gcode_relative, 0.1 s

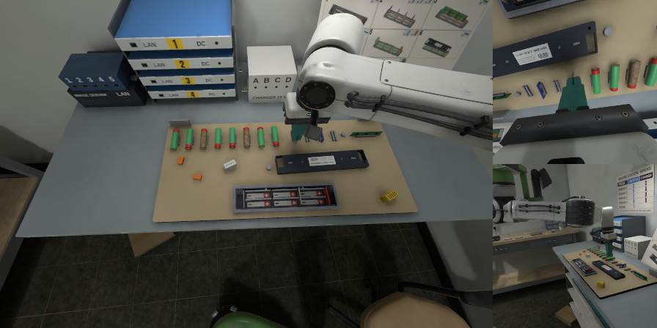R 803 174 69, 1 0 -100, -34 94 0, 1. Base. Head 18 65. Camera 500 214 472, 40 13 -91, 31 -95 0

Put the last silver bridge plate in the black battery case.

G91 G1 X-23.4 Y1.8 Z2.7 A0.0 B0.0 C0.0 S0.5
